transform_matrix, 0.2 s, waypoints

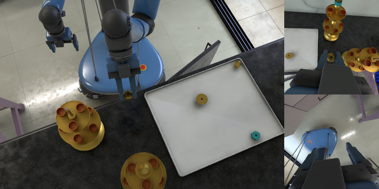R 240 -220 -1, 0 0 -100, 0 -100 0, 94. L 597 55 275, 64 7 -77, 11 -99 0, 28. Base. Camera 910 74 1062, -37 3 -93, 8 100 0
right matrix: 1.000 0.000 0.000 0.240 0.000 -1.000 -0.001 -0.220 0.000 0.001 -1.000 -0.001; gripper: 0.094
left matrix: 0.762 0.111 0.638 0.597 0.085 -0.994 0.072 0.055 0.642 0.000 -0.767 0.275; gripper: 0.028
base: 0.000 0.000 0.000

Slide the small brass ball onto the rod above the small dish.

right matrix: 1.000 0.000 0.000 0.240 0.000 -1.000 0.000 -0.220 0.000 0.000 -1.000 -0.001
left matrix: 0.761 0.107 0.640 0.609 0.084 -0.994 0.067 0.006 0.644 0.003 -0.765 0.293; gripper: 0.020
